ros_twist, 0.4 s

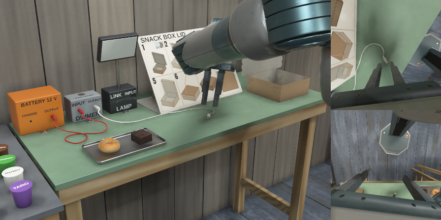R 360 -110 333, 0 0 -100, 0 100 0, 128. L 668 28 58, -17 26 -95, -84 -55 0, 33. Base. Camera -399 702 522, 84 -40 -36, -43 -90 -2

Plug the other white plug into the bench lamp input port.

right_twist: {linear: {x: 0.000, y: 0.000, z: 0.000}, angular: {x: 0.00, y: 0.00, z: 0.00}}
right_gripper: {position: 0.128}
left_twist: {linear: {x: -0.003, y: 0.006, z: -0.073}, angular: {x: 0.00, y: 0.00, z: 0.05}}
left_gripper: {position: 0.033}
cmd_vel: {linear: {x: 0.000, y: 0.000}, angular: {z: 0.000}}
